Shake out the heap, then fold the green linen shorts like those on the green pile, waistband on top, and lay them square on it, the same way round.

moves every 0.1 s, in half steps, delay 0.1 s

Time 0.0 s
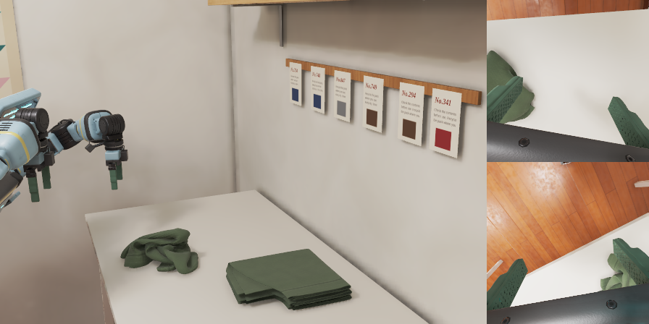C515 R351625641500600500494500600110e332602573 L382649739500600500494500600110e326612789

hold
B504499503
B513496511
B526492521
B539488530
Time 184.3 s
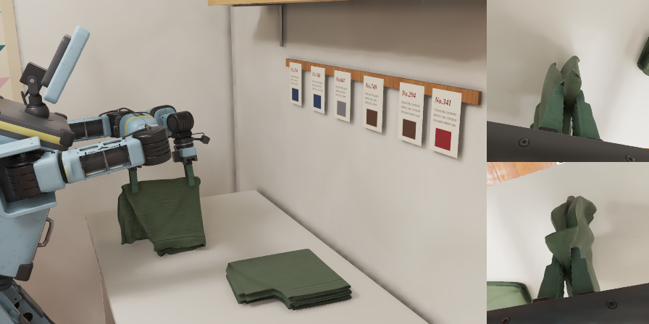C515 R406643699506599487466514593010e434588635 L452643715514598487534483407012e384599769

R539456487502500493500 L540454488501498492500
R550458493502500490500e496456474 L550458496501498492500
R558460499504500489500e491448478 L559460501502500490500
R568462504504500489500e494464481 L568464504502500490500
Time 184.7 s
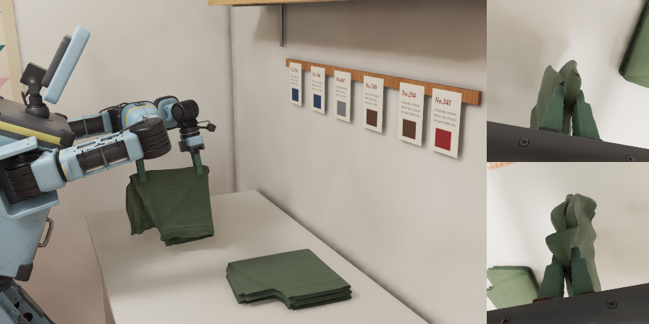C515 R415633696511599489466514593010e434581629 L461633712519597488534482408012e387594761

R570466507504498489500 L570466507499500490500
R560476508503498492500 L560476508499500490500
R543484507502500493500 L545484509
R522490504 L524490506
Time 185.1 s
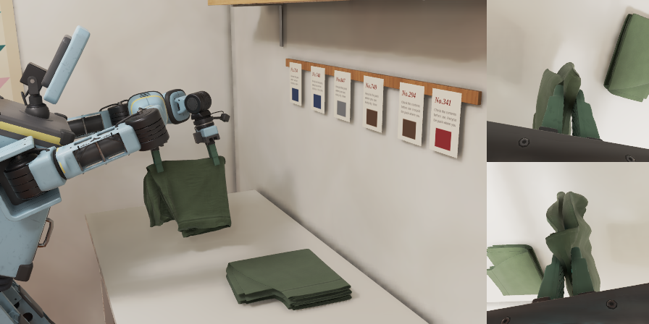C515 R429626698518598492466514593010e433576626 L475626714525596488532480407012e391590748

L507498502500498497500
hold
hold
L500500500
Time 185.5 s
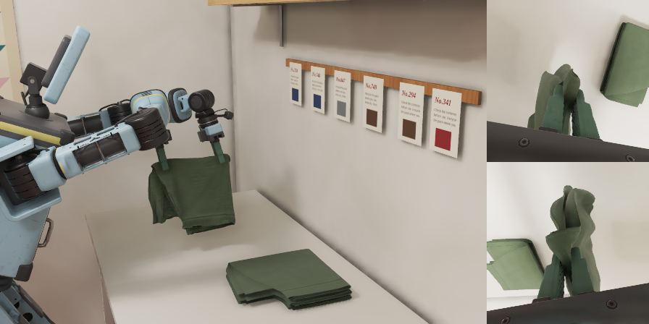C515 R432625698520598492467514593010e433575626 L478625714527596489533480408012e392589745

hold
hold
hold
hold
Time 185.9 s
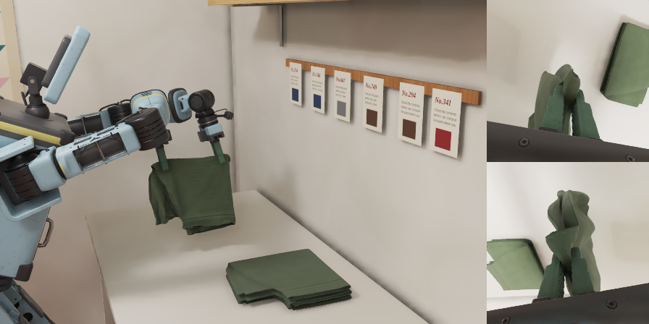C515 R432625698520598492467514593010e433575626 L478625714527596489533480408012e392589745

R500500500
hold
hold
hold
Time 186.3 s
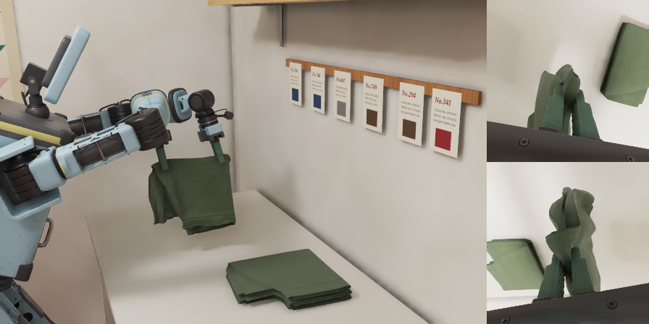C515 R432625698520598492467514593010e433576626 L478625714527596489533480408012e392589745

hold
hold
hold
hold
